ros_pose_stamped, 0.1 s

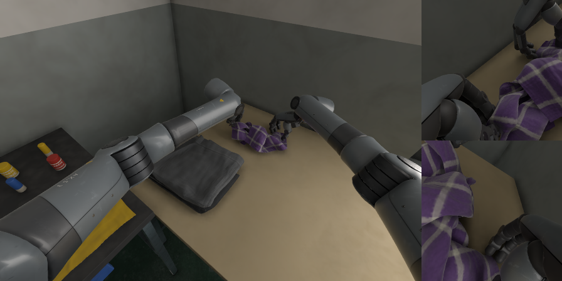R 769 -239 767, -1 0 -100, 83 56 0, 41, tips 17 18 124, 26 76 125, 6 76 125, -15 76 121. L 747 -36 824, 0 1 -100, -86 51 1, 0, tips 16 -44 121, 24 -58 124, 6 -56 124, -13 -52 121. Base. Head 5 45. Camera 131 7 1337, 70 6 -71, 9 -100 0
right_pose: {position: {x: 0.7693, y: -0.2393, z: 0.7670}, orientation: {x: -0.467, y: -0.884, z: 0.001, w: 0.002}}
right_gripper: {position: 0.0414}
right_thumb: {thumb_x: 0.0168, thumb_y: 0.0180, thumb_z: 0.1237}
right_index: {index_x: 0.0262, index_y: 0.0760, index_z: 0.1250}
right_middle: {middle_x: 0.0056, middle_y: 0.0757, middle_z: 0.1247}
right_ring: {ring_x: -0.0152, ring_y: 0.0763, ring_z: 0.1214}
left_pose: {position: {x: 0.7470, y: -0.0357, z: 0.8243}, orientation: {x: -0.496, y: 0.868, z: 0.005, w: 0.000}}
left_gripper: {position: 0.0000}
left_thumb: {thumb_x: 0.0159, thumb_y: -0.0443, thumb_z: 0.1205}
left_index: {index_x: 0.0245, index_y: -0.0576, index_z: 0.1245}
left_middle: {middle_x: 0.0056, middle_y: -0.0562, middle_z: 0.1239}
left_ring: {ring_x: -0.0130, ring_y: -0.0521, ring_z: 0.1210}
base: {forward: 0.0000, left: 0.0000, turn_left: 0.000}
head: {pan: 0.086, tilt: 0.785}

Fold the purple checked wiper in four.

right_pose: {position: {x: 0.7695, y: -0.2393, z: 0.7649}, orientation: {x: -0.467, y: -0.884, z: 0.001, w: 0.002}}
right_gripper: {position: 0.0416}
right_thumb: {thumb_x: 0.0168, thumb_y: 0.0177, thumb_z: 0.1237}
right_index: {index_x: 0.0266, index_y: 0.0760, index_z: 0.1250}
right_middle: {middle_x: 0.0056, middle_y: 0.0758, middle_z: 0.1247}
right_ring: {ring_x: -0.0157, ring_y: 0.0763, ring_z: 0.1214}
left_pose: {position: {x: 0.7470, y: -0.0357, z: 0.8243}, orientation: {x: -0.497, y: 0.868, z: 0.005, w: 0.000}}
left_thumb: {thumb_x: 0.0202, thumb_y: -0.0633, thumb_z: 0.1115}
left_index: {index_x: 0.0235, index_y: -0.0421, index_z: 0.1181}
left_middle: {middle_x: 0.0056, middle_y: -0.0498, middle_z: 0.1206}
left_ring: {ring_x: -0.0131, ring_y: -0.0521, ring_z: 0.1210}
base: {forward: -0.0002, left: 0.0000, turn_left: 0.000}
head: {pan: 0.088, tilt: 0.785}
